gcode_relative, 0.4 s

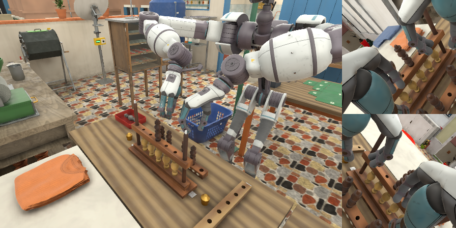R 694 -119 211, 10 -4 -99, 93 35 8, 33, tips 21 31 154, 34 85 155, 9 85 154. L 714 28 210, 12 0 -99, -85 52 -10, 34, tips 21 -31 154, 33 -85 154, 9 -85 155. Base. Camera 1247 396 623, -65 -59 -49, -67 74 0

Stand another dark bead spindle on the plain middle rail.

T1 G91 G1 X-0.9 Y1.4 Z-56.5 A0.0 B0.0 C0.0 S33.2
T2 G91 G1 X-3.9 Y5.5 Z-56.2 A0.2 B-0.1 C0.0 S33.9
